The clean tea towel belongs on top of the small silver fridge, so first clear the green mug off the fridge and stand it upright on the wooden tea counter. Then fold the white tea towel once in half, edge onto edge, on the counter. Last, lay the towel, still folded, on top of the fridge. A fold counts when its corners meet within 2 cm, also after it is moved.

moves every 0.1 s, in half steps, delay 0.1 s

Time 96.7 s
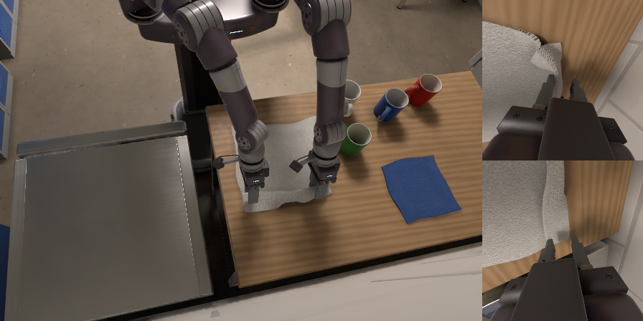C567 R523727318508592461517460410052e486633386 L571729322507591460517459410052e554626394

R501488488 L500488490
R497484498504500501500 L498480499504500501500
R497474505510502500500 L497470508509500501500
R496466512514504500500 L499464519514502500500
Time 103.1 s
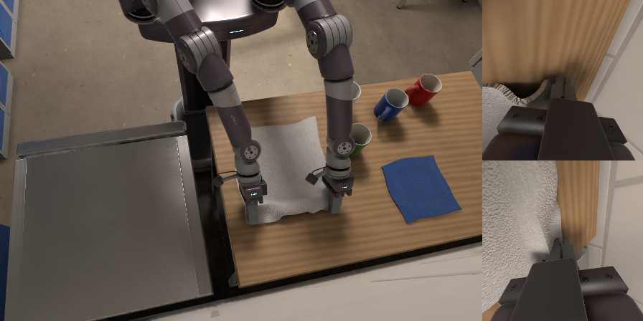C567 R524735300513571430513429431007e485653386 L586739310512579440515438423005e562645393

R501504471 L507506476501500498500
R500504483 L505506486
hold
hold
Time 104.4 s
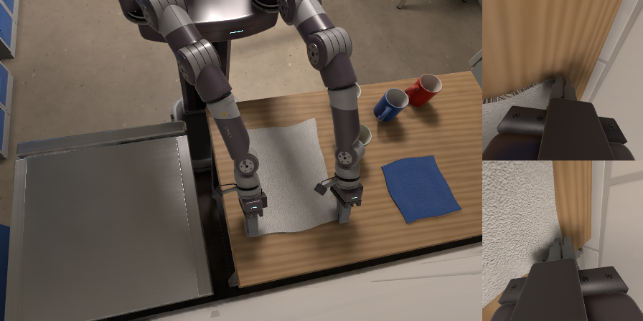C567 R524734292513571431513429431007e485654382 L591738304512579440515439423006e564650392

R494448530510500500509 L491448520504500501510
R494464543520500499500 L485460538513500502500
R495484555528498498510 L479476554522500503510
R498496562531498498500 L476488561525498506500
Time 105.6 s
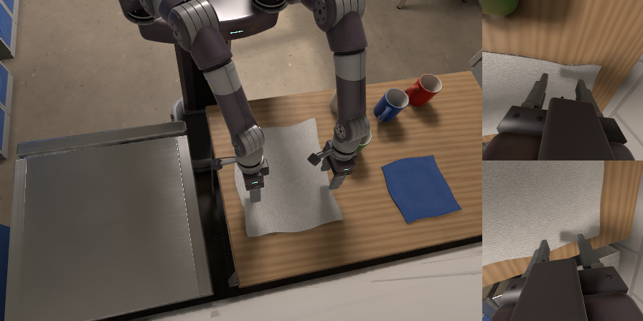C567 R524724323515596478516475404057e484629384 L580727335504598479519479404057e560623396

R499492560530496502504 L477492560527500504503
R499494546523496502500 L483494544520500502500
R498496530516498502500 L488496531513500502500
R497498518 L493498517
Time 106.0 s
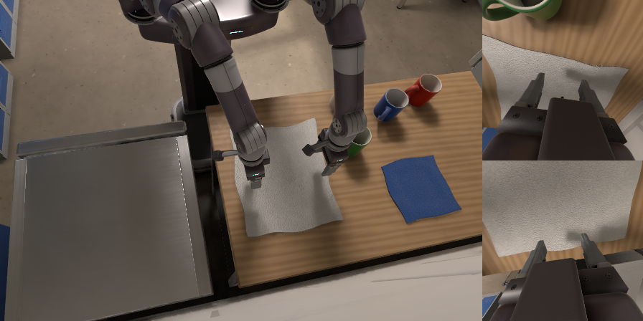C567 R524723335514599498518496402070e484628385 L575725346501600497519497402070e559620397

R499498509504500501500 L497498505503500500500
hold
hold
R494516501 L494510501500502500500
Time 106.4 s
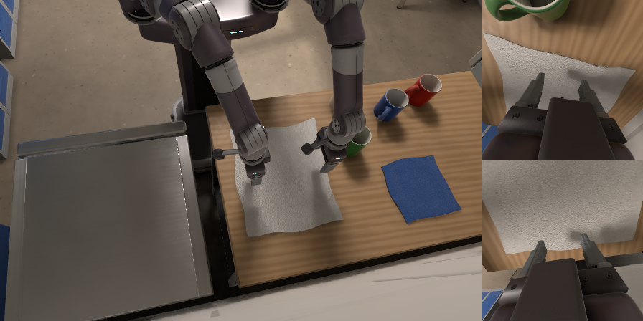C567 R524723337513599503519500402070e484629385 L575725348500600500519500402070e558620397

R490536500500498500500 L493522500500504500500
R488548499499498502500 L491534496500506500500
R491550499 L491540496500508500500
R493542503 L491534499500506500500
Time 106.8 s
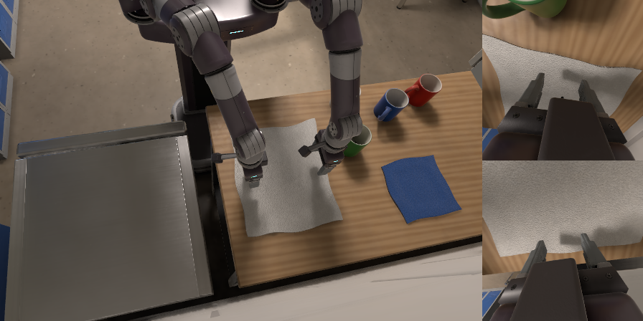C567 R523730337513599503520500402070e484634383 L574730347500600500516500401070e558624396

R498530503 L494524501
R498522503 L497518500
R498516503 L499514502
L498508503
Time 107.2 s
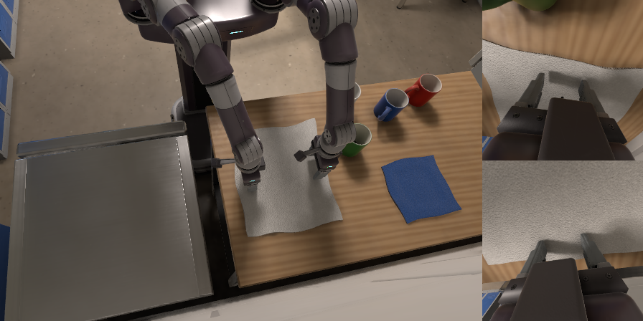C567 R523738336512599502520500402070e485640382 L573737347500600501513501401070e558629394

R498508503
hold
hold
hold
R498508503500500500490
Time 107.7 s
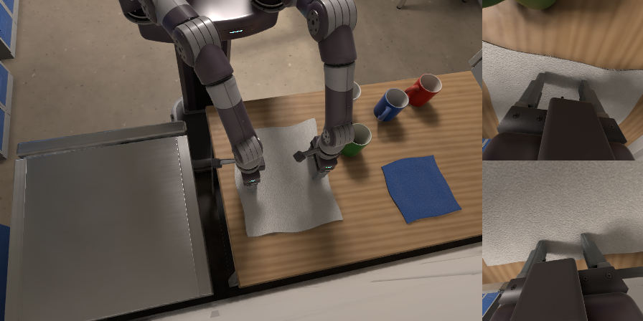C567 R523738336512599502520500402070e485640382 L573738347500600500513500401070e558630393

R498508503500500500490
R498508503501500498490
R498508503501500498490
R498508503500500500490
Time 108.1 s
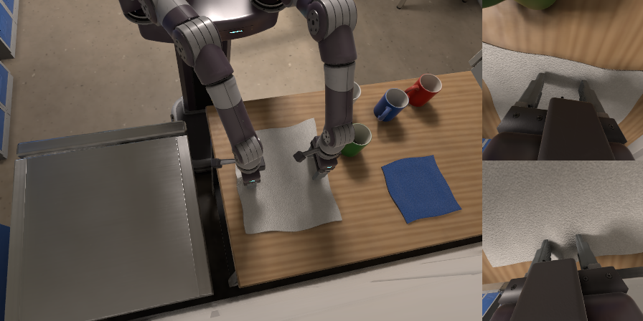C567 R523738336512599502520500402050e485640382 L573738347500600500513500401070e558630393

R498508503500500500490
R498508503500500500490
R498508503500500500490
R498508503501500498496
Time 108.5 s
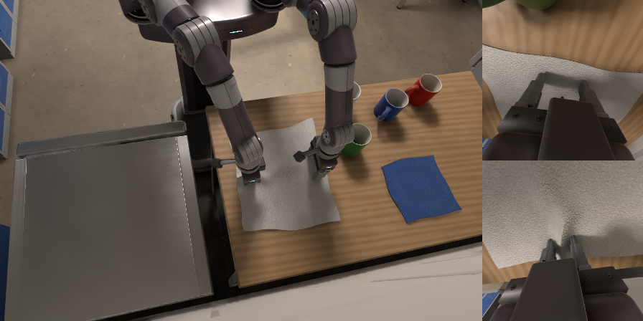C567 R523738336512599502520500402031e485640382 L573738347500600500513500401070e558630393

hold
hold
L500504500
L500512500
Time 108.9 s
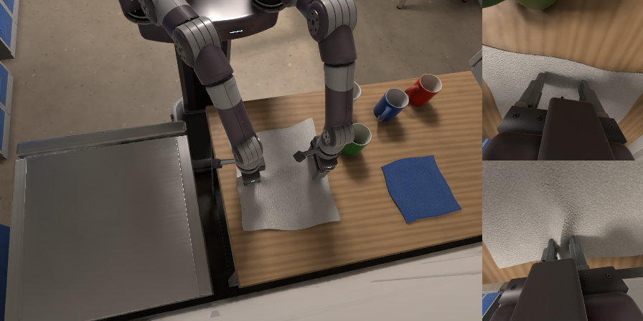C567 R523738336512599502520500402028e485640382 L573738347500600500513500401070e558630393

L497514500
L497514500
L497508500500502500500
L499506502500502500490
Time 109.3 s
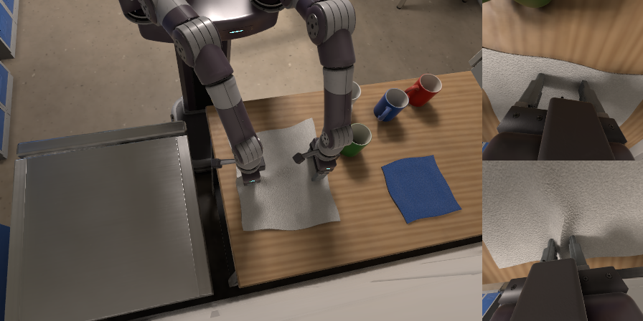C567 R523738336513599502520500402027e485640382 L573740347500600500513500401070e559632393

L499506502500502500490
L499506502502500501490
hold
L498506503500500500497
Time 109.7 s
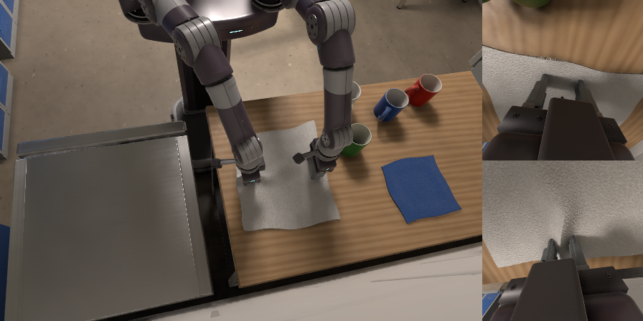C567 R523738336513599502520500402028e485641382 L573740347500600500513500401055e559632393

hold
hold
hold
R496508502500500500490
R496508502500500500490
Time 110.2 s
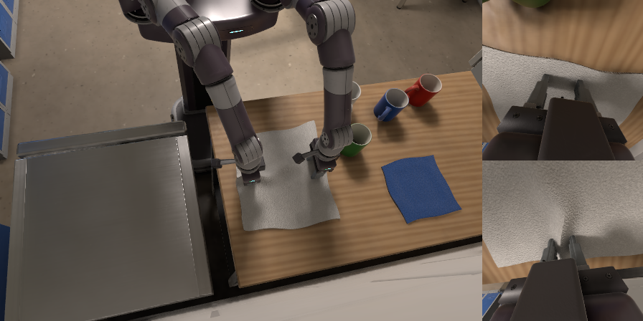C567 R523738336513599502520500402028e485641382 L573740347500600500513500401052e559632393

R498508503500500500491
R498508503500498500491
hold
R498508503500500500495
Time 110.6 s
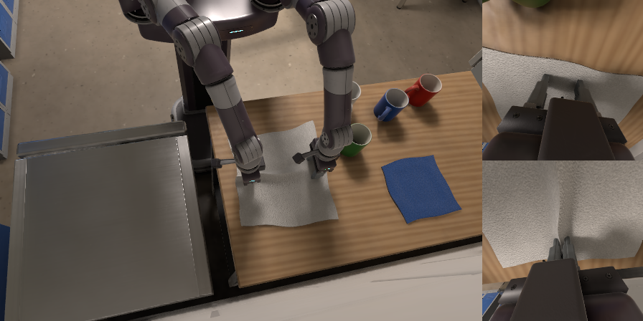C567 R523738336512599502520500402008e485640382 L573740347500600500513500401052e559632393

hold
R498506503
R498494503
R499482502
R503466500
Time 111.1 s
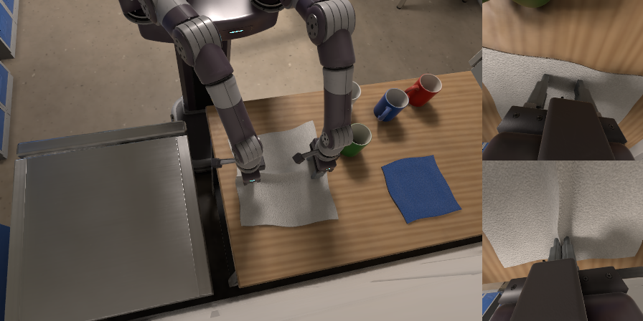C567 R522737337512599502520500402006e485640382 L573740347500600500513500401052e559632393

R503458502
R505454503
R506456502
R506462502
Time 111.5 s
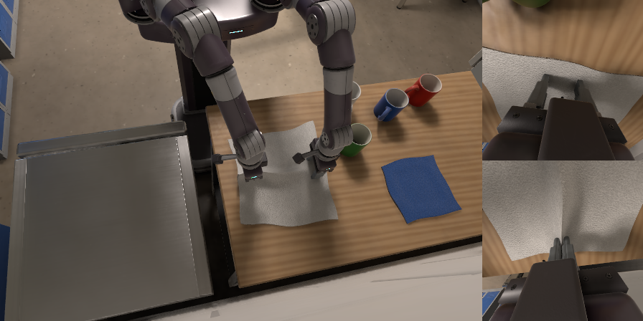C567 R524728337513599502520499402006e485632384 L573740347500600500513500401052e559632393

R503470502
R500484503
hold
L499506504500500500503
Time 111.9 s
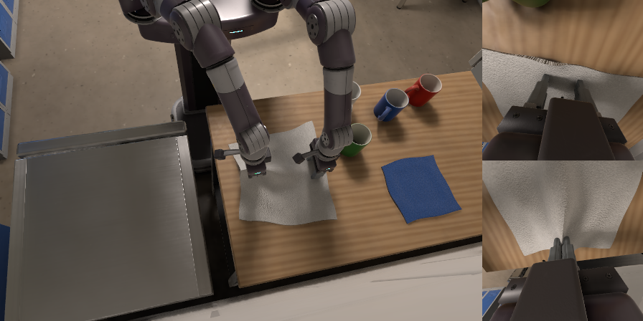C567 R525723337512599502520500402006e485630385 L573740347500600500513500401052e559632393

hold
L499506504502500501497
hold
hold
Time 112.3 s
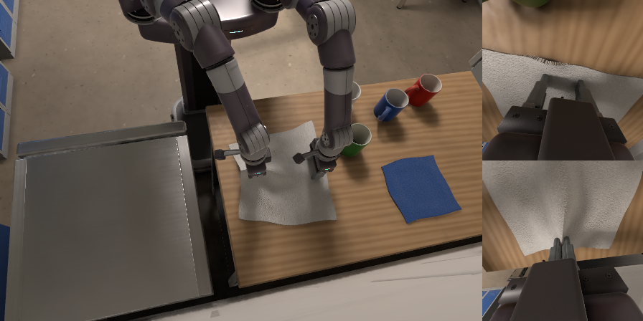C567 R525723337512599502520500402006e485630385 L573740346500600500513500401052e559632393

hold
L498494503500500500503
L498482503500500500510
L499474502
L498472503
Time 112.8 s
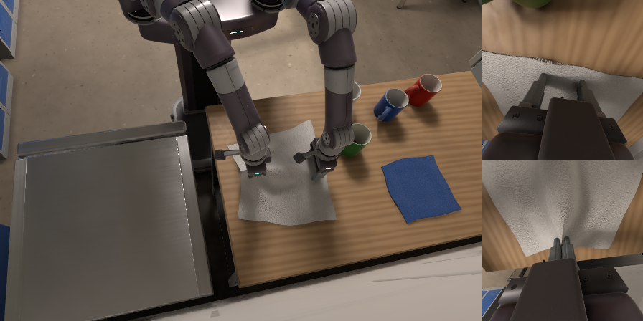C567 R525723337512599502520500402006e485630385 L573739346499600500513500401062e559631393

L499480502
hold
R499498502
hold
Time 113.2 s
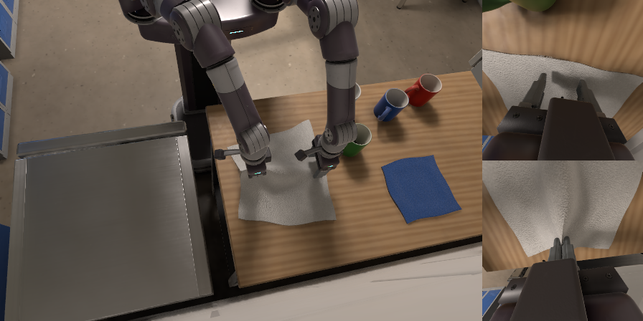C567 R525723337512599502520500402006e485630385 L573735347499600500513500401062e559628394

L496500502
L490508503501500498500
L486516502
L490518500
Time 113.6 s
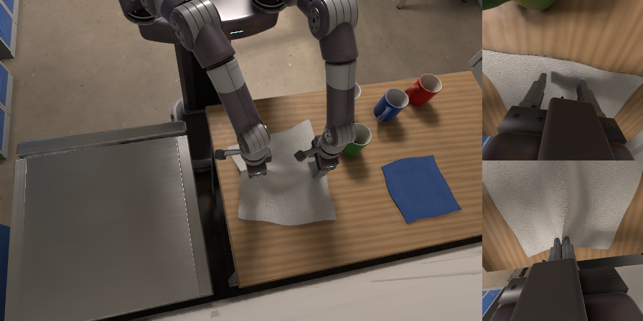C567 R525723337512599502520500402006e485630385 L572736347500600501513501401062e558629394

L496514499
L499512502
L498512503
L498508503
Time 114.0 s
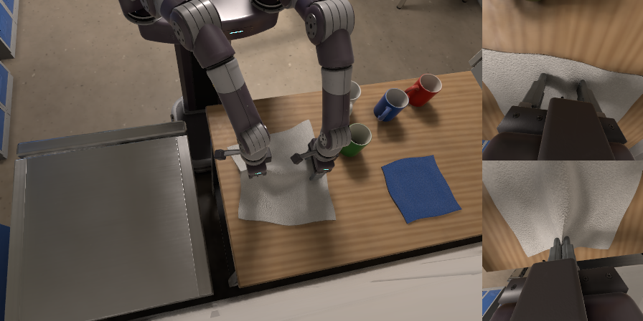C567 R525723337512599502520500402006e485630385 L571740346500600501513501401062e558632393

L498506503500500500490
L498506503500502500500
L498506503500502500490
L498506503500500500490
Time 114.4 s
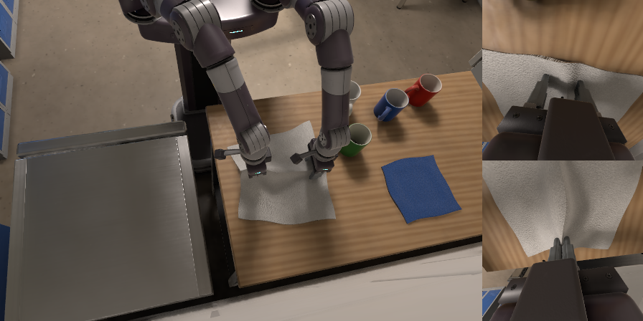C567 R525723337512599502520500402006e485630385 L571740346500600500512500401047e558632393

hold
L499506504500500500497
hold
hold
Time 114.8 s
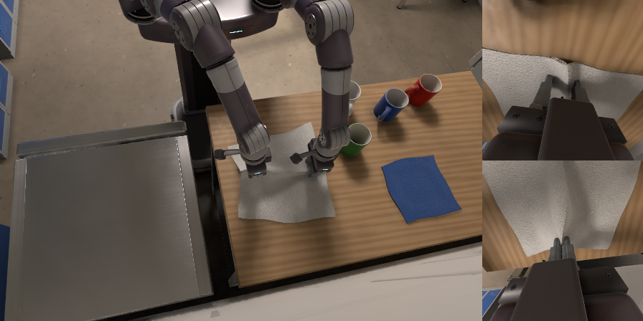C567 R525723337512599502520500402006e485630385 L571740346500600500512500401040e558632393

hold
L498506503500500500490
L498506503500500500490
L498506503500500500493
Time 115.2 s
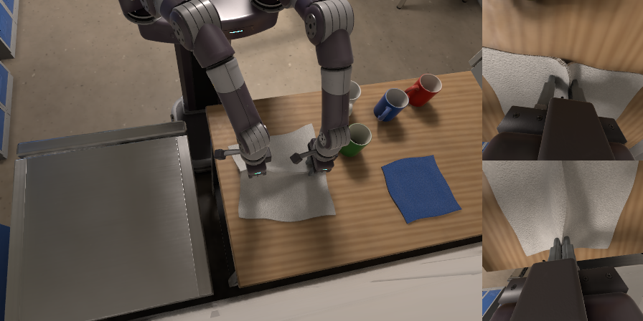C567 R525723337512599502520500402006e485630385 L571740346500600500512500401030e558632393

L498506503500500500490
L499506504500500500490
L499506504500500500495
hold
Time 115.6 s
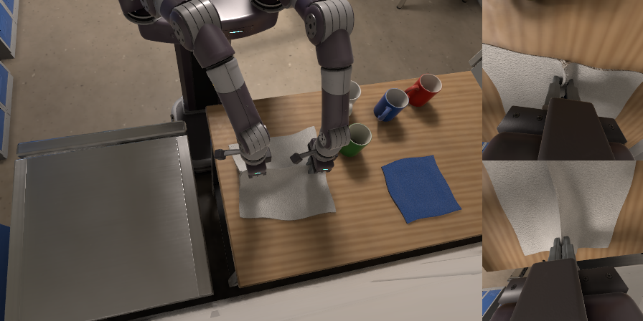C567 R525723337512599502520500402006e485630385 L571740346500600500512500401015e558632393

hold
hold
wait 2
L499506504503502500494
L499506504503502500492
